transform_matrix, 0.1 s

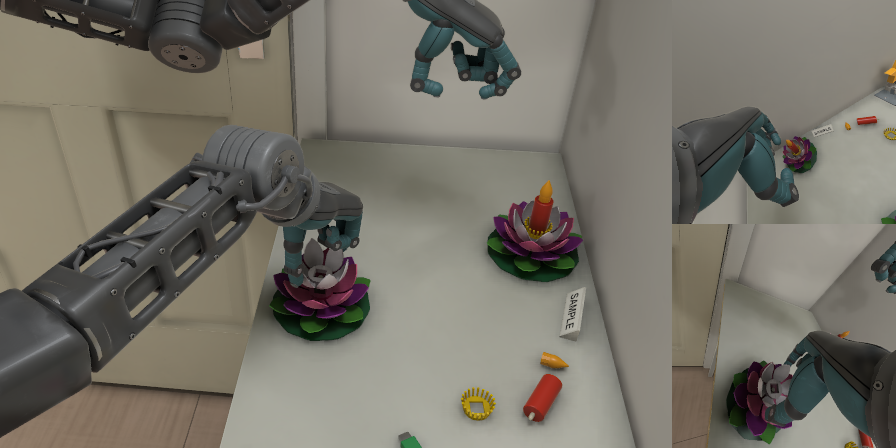R 553 37 81, 1 -1 -100, 57 82 0, 44, tips 16 6 124, 15 85 125, 6 44 66, -10 41 59. L 703 146 245, 0 -6 -100, -100 -1 0, 25, tips 16 -19 107, 16 -75 107, 6 -43 74, -10 -40 66. Base. Camera 639 -572 647, -9 76 -64, 99 11 0
right matrix: -0.821 0.572 0.006 0.553 0.572 0.821 -0.009 0.037 -0.010 -0.004 -1.000 0.081; gripper: 0.044; thumb: 0.016 0.006 0.124; index: 0.015 0.085 0.125; middle: 0.006 0.044 0.066; ring: -0.010 0.041 0.059
left matrix: 0.007 -1.000 0.000 0.703 -0.998 -0.007 -0.055 0.146 0.055 0.001 -0.998 0.245; gripper: 0.025; thumb: 0.016 -0.019 0.107; index: 0.016 -0.075 0.107; middle: 0.006 -0.043 0.074; ring: -0.010 -0.040 0.066
base: 0.000 0.000 0.000

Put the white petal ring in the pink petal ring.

right matrix: -0.820 0.573 0.007 0.553 0.573 0.820 -0.009 0.037 -0.011 -0.004 -1.000 0.071; gripper: 0.029; thumb: 0.016 0.011 0.124; index: 0.016 0.079 0.125; middle: 0.006 0.045 0.066
left matrix: 0.007 -1.000 0.000 0.703 -0.998 -0.007 -0.056 0.146 0.056 0.000 -0.998 0.245; thumb: 0.016 -0.020 0.107; middle: 0.006 -0.044 0.074; ring: -0.010 -0.040 0.065
